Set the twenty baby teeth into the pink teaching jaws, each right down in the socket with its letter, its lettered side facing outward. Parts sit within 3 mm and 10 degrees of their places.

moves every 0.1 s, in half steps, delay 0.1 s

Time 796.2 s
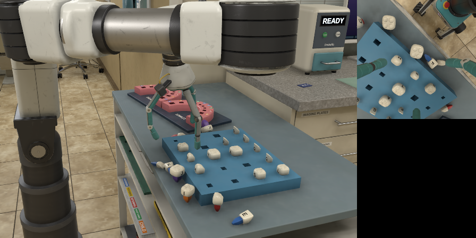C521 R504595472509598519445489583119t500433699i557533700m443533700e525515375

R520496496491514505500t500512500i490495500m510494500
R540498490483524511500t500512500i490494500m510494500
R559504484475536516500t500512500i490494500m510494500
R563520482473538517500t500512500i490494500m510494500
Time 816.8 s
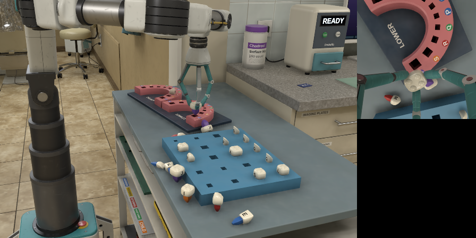C521 R518606560500600500591500459030t500478698i518511699m482511699e493521475

Rm515489494
hold
hold
R497514499500502500500
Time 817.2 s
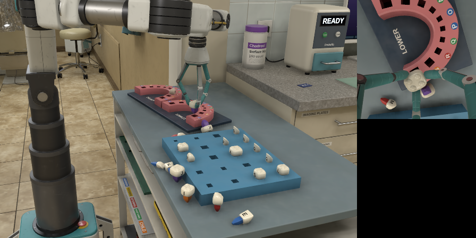C521 R517606564500600500594500467030t500478698i518511699m482510699e494521479

R497532499500504500500e499508498
R499544498e500518504
R498546501t500508498i490494497m511492496e500518504
R498534501t500503499i496498499m504497499
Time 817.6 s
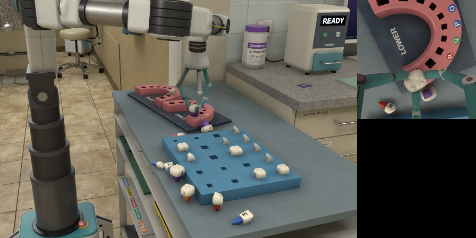C521 R517612563500600500594500465030t500478698i518511699m482510699e495523479

R498520501t500499500i501500500m499500500
R498508501t500499500i501501500m499501500
Rt500498500i502501500m499501500
Rt500498500i502501500m498501500
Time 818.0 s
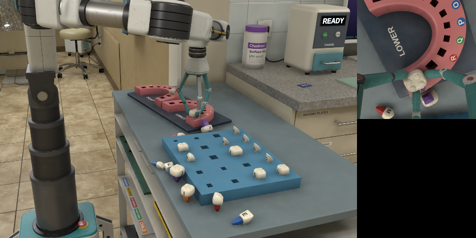C521 R517615563500600500594500465034t500476699i520512699m480511699e495524480

Rt500494500i505503500m494503500
Ri505503500
Rt500497501m495503500
Rt500499501i502501500
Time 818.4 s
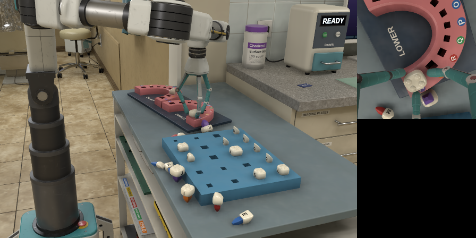C521 R517615563500600500594500465046t500470699i525515699m475514700e495524480

R498484501m499501500
R497462499
R507448478500512500500
R521450439500534500500
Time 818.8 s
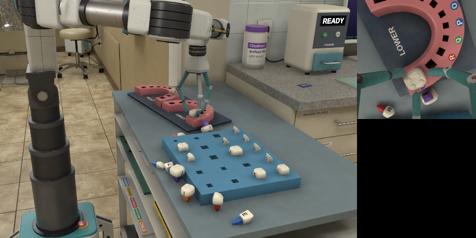C521 R517612563500600500594500465048t500470700i526515699m473515700e494524479

R538466398500558500500t500501500m501500500
R551480366500574500500t500505499i495497499m506496499
R556492352500582500500t500502500i499499500m502499500
R560496345500584500500t500502500i498499500m502499500e438498402
